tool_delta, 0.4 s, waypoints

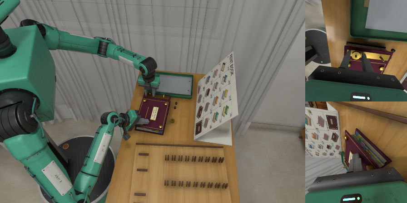R -60 949 630, 77 57 30, -52 82 -22, 0. L -41 941 817, 1 100 0, 97 -1 -25, 33. Base. Camera 1014, -2 78 63, 100 3 0

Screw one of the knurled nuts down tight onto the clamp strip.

R501502501500500500500 L501500500499500438467 B500499500
